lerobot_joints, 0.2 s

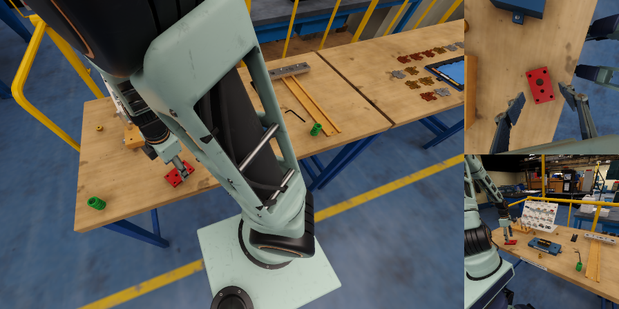R joints -58 20 -30 129 17 34 78, 337 190 56, 0 0 -100, -88 -47 0, 84. Torso joints 382. Base. Camera -15 111 624, 50 -18 -85, -34 -94 0
{"j1.pos": -58.4, "j2.pos": 19.8, "j3.pos": -29.7, "j4.pos": 129.3, "j5.pos": 17.3, "j6.pos": 34.5, "j7.pos": 77.6, "grip.pos": 61, "t1.pos": 382.3, "forward.pos": 0.0, "left.pos": 0.0, "turn_left.pos": 0.0}

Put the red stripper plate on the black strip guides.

{"j1.pos": -57.8, "j2.pos": 20.1, "j3.pos": -29.2, "j4.pos": 129.5, "j5.pos": 17.9, "j6.pos": 33.8, "j7.pos": 76.9, "grip.pos": 61, "t1.pos": 382.4, "forward.pos": 0.0, "left.pos": 0.0, "turn_left.pos": 0.0}
